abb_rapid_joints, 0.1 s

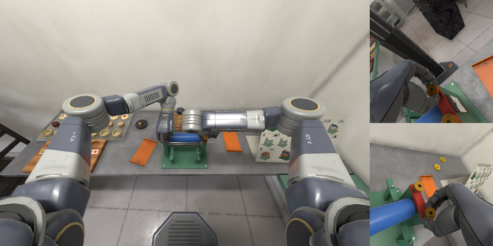R joints 18 87 -100 99 57 -105 130, 471 -100 1021, 0 0 -100, 64 -76 0, 18, tips 16 31 124, 24 63 125, 7 64 125, -10 43 56, -22 42 51. L joints 10 87 -99 52 113 -113 -145, 472 106 1021, 0 0 -100, 99 -17 0, 17, tips 16 -31 123, 24 -63 126, 6 -65 125, -10 -43 56, -22 -42 51. Torso joints 669. Base. Head 0 48. Camera 114 1 1528, 67 0 -75, 0 -100 0
T_ROB_R: MoveAbsJ [17.8,87.0,-99.9,99.0,57.4,-105.3,130.2], vmax, fine, tool0;
T_ROB_R: g_MoveTo 18.1;
T_ROB_R: Set_thumb [16.4,30.6,123.7];
T_ROB_R: Set_index [23.9,63.1,125.4];
T_ROB_R: Set_middle [6.6,64.2,125.5];
T_ROB_R: Set_ring [-10.1,42.7,55.8];
T_ROB_R: Set_little [-21.9,41.8,50.9];
T_ROB_L: MoveAbsJ [10.4,87.0,-98.6,52.3,113.2,-112.6,-145.1], vmax, fine, tool0;
T_ROB_L: g_MoveTo 17.5;
T_ROB_L: Set_thumb [15.5,-31.3,123.4];
T_ROB_L: Set_index [24.4,-62.5,125.8];
T_ROB_L: Set_middle [5.9,-65.0,125.4];
T_ROB_L: Set_ring [-10.0,-43.1,55.8];
T_ROB_L: Set_little [-21.7,-41.7,51.4];
Set_torso [668.5];
Set_base [0.0,0.0,0.0];
Set_head [0.1,48.1];

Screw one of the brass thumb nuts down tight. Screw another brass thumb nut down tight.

T_ROB_R: MoveAbsJ [18.1,87.4,-99.4,99.3,58.0,-105.4,129.6], vmax, fine, tool0;
T_ROB_R: g_MoveTo 3.1;
T_ROB_R: Set_thumb [18.4,60.6,110.7];
T_ROB_R: Set_index [20.9,46.1,119.4];
T_ROB_R: Set_middle [5.6,46.2,117.5];
T_ROB_R: Set_ring [-10.3,43.0,55.5];
T_ROB_R: Set_little [-21.5,41.8,51.0];
T_ROB_L: MoveAbsJ [10.1,87.0,-97.5,52.1,112.7,-113.3,-144.7], vmax, fine, tool0;
T_ROB_L: g_MoveTo 2.4;
T_ROB_L: Set_thumb [15.5,-60.2,111.4];
T_ROB_L: Set_index [20.4,-44.5,118.8];
T_ROB_L: Set_middle [5.9,-47.0,118.3];
T_ROB_L: Set_ring [-10.2,-43.4,55.6];
T_ROB_L: Set_little [-21.3,-41.7,51.4];
Set_torso [664.4];
